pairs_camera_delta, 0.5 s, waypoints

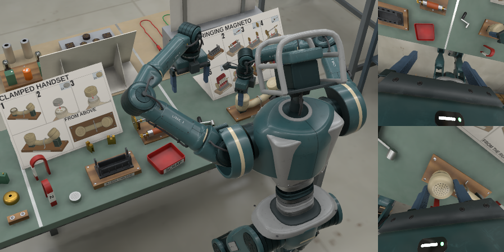R 225 -117 2083, 2 71 70, 35 -66 66, 58. L 4 -147 1733, 1 71 70, 90 -31 30, 110. Base. Camera 1459, -1 -71 -70

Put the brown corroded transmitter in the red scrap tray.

R: position x=+18 y=-60 z=-53 rotation rx=+0.1 ry=+1.8 rz=+1.9 grip=-10 | L: position x=+66 y=-11 z=+88 grip=-50 | base forward=+0 left=+0 turn_left=+0.0
